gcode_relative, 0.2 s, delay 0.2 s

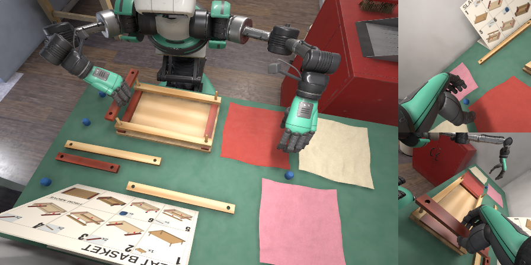R 587 -118 933, 1 -1 -100, 3 100 -1, 22, tips 15 28 124, 21 65 125, 4 64 125, -13 62 121, -28 62 109. L 697 422 961, 0 0 -100, -99 14 0, 59, tips 15 -10 124, 21 -84 126, 4 -84 125, -13 -85 122, -28 -87 109. Base. Camera 1012 198 1511, -48 -4 -88, -10 99 1

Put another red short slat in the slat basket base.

T1 G91 G1 X-0.9 Y0.9 Z-3.2 A-0.1 B0.1 C0.2 S7.6
T2 G91 G1 X0.0 Y0.0 Z0.0 A0.0 B0.0 C0.0 S59.8
